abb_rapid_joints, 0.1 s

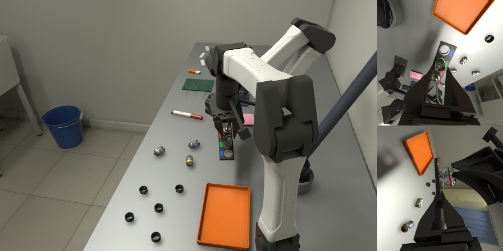R joints 20 -30 164 -22 37 66, 222 -69 131, 25 94 -24, -3 25 97, 7. L joints 62 9 85 72 84 -9, 205 7 161, 2 -26 -97, 95 31 -6, 31. Camera 153 681 687, 19 -79 -59, -98 -22 -3
T_ROB_R: MoveAbsJ [20.4,-29.7,164.3,-21.6,37.5,66.2], vmax, fine, tool0;
T_ROB_R: g_MoveTo 7.4;
T_ROB_L: MoveAbsJ [61.9,9.2,84.8,72.2,84.2,-9.2], vmax, fine, tool0;
T_ROB_L: g_MoveTo 30.7;

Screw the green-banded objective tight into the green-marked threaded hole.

T_ROB_R: g_MoveTo 0.0;
T_ROB_L: MoveAbsJ [59.1,9.3,85.0,72.2,83.8,11.9], vmax, fine, tool0;
T_ROB_L: g_MoveTo 30.8;
